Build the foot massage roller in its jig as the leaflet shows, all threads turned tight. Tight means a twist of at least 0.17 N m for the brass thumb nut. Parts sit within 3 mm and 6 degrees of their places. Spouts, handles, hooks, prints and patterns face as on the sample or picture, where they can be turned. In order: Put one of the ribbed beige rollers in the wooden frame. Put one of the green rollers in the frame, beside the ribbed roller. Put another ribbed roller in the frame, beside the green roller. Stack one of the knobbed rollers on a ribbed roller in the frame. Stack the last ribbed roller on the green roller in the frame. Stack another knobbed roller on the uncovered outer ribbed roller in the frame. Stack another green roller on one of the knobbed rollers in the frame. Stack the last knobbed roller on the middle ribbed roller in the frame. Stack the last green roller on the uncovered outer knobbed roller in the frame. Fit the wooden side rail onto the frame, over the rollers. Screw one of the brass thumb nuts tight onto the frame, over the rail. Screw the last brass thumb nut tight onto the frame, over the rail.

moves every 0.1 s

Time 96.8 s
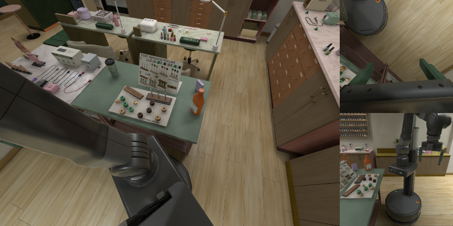C557 R357618276500600500418500443110e437513272 E465557

R501499501
E507501
E525502
R501500500 E551504
E580507
E608509
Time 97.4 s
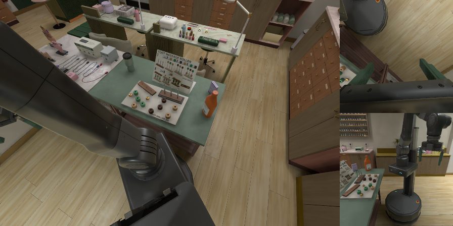C558 R361614297500600500411500454110e440509283 E476558

E632511
E651512
E663513
E667514
E664514
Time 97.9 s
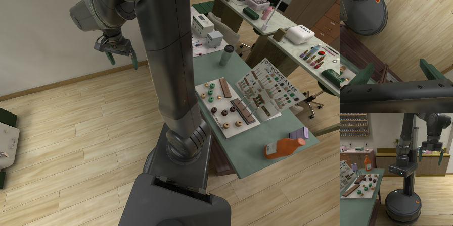C561 R445607377500600500404500529110e492502312 E522562

E654513
E637512
E615510
E587507
E556504
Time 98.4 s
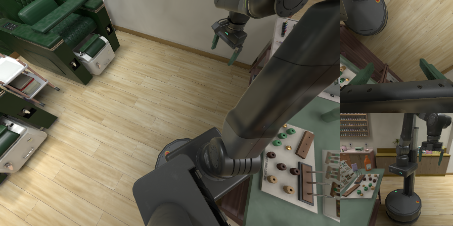C566 R563610373500600500451500587110e551504294 E563565

hold
hold
hold
hold
hold
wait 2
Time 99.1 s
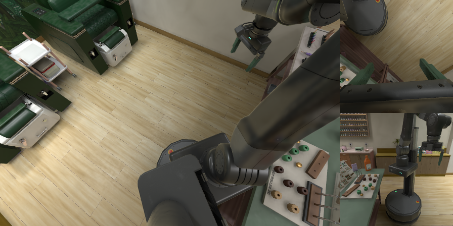C565 R579611367500600500464500593110e556506291 E569566

E493499
E475495
E449489
E419482
E391475
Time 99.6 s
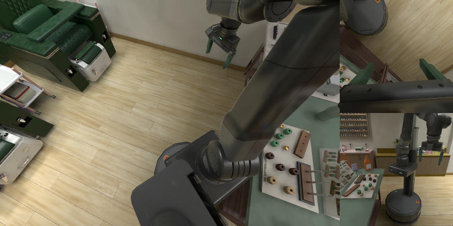C564 R553612373500600500448500586110e544507294 E558564

E367469
E350465
E339463
E335463
E339464
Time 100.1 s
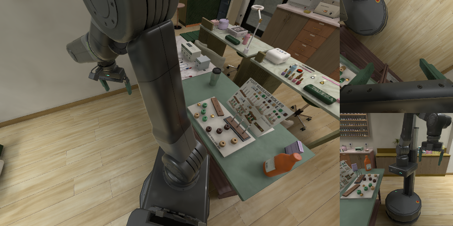C552 R437615373500600500402500521110e489509311 E507552

E350466
E368470
E392475
E421482
E453489
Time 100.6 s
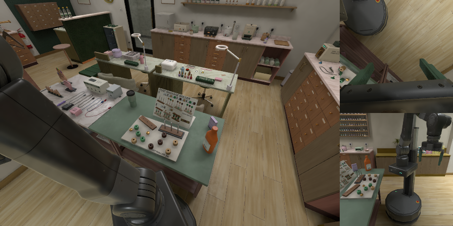C543 R365615297500600500411500455110e443510281 E473544

hold
hold
hold
hold
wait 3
B496506500
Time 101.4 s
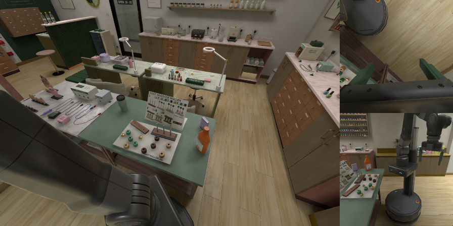C543 R356619284500600500415500447110e436514275 E468543

B488516500
B478528500
B471538500
B467544500
B465546499
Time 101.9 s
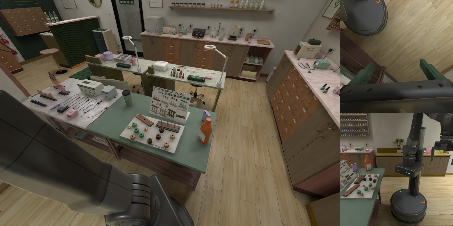C543 R357615282500600500415500447110e437510274 E468543

B466544499
B470539500
B476531500
B484521500
B493509500
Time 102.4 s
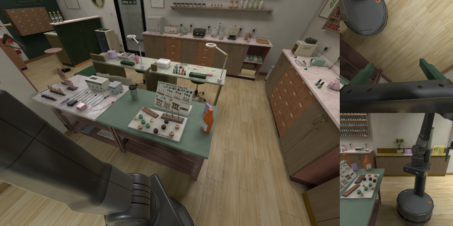C543 R353618286500600500415500448110e433513278 E468543

hold
hold
B500501500
hold
Re501504500
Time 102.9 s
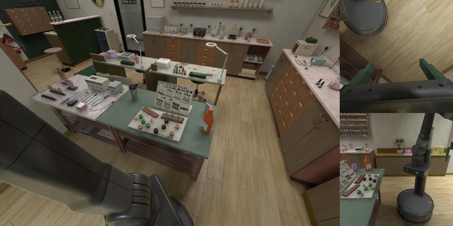C543 R353618286500600500415500448110e433513277 E468543

Re504506500
R502498501e505508500
Re505509500
Re506511500
Re506512500
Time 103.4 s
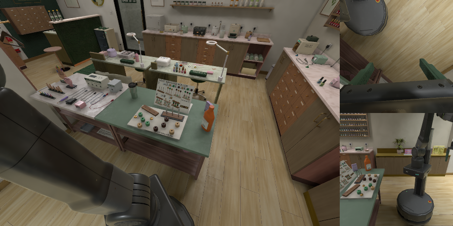C543 R357613285500600500415500448110e439513276 E468543

Re507514500
Re507515501
Re507517501
Re507518501
Re507519501
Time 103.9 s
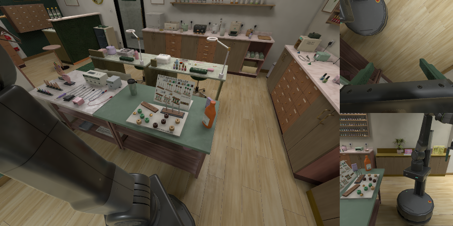C543 R358605283500600500415500448110e444513275 E468543

Re507519501
Re506519500
Re505519500
Re505519500
Re504519500
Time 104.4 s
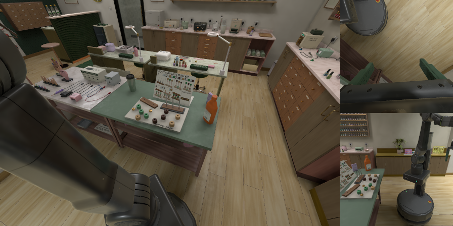C543 R361590281500600500415500447110e451508274 E468543

Re504519500
Re504519500
Re503519500
Re503519500
Re502520500
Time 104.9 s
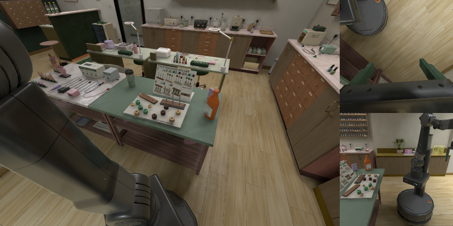C543 R355579288500600500414500448110e446508280 E468543

Re502520500
Re501520500
Re501518500
Re500514500
Re500510500
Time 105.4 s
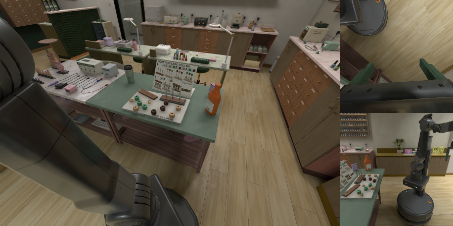C543 R359573285500600500414500448110e452512277 E468543

R501501500e500508500
Re500506500
hold
hold
hold
hold
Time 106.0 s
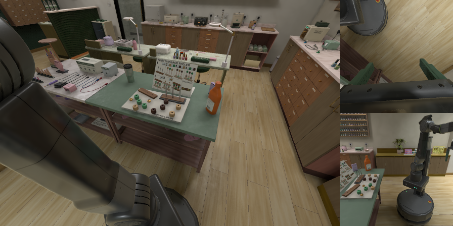C543 R357569282500600500415500447110e449510275 E468543

R507502510500495500500
R514505521499490499500
R521507532498484499500
R525509539498480499500
R528510543498478498500
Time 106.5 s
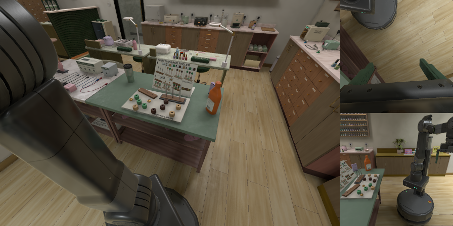C543 R366573297502600497432500427110e454509277 E468543

R529511544498477497500
R529511544499477497500
R529511543499478497500
R529510543499478497500
R529510544499478497500
